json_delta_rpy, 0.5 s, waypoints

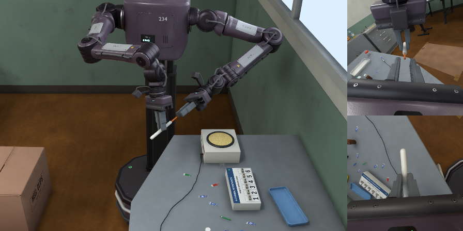R 576 75 217, 31 15 -94, -67 -67 -33, 10. L 499 143 235, 74 -62 -26, -65 -56 -51, 20. Base. Camera 1860 205 1056, -85 -6 -52, -8 100 2

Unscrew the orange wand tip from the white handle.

{"right": {"position": {"x": 0.2, "y": -0.2, "z": -0.6}, "grip": 0.00}, "left": {"position": {"x": 27.6, "y": -22.9, "z": -10.4}, "rotation": {"roll": 4.8, "pitch": -5.5, "yaw": -2.2}, "grip": 0.15}}
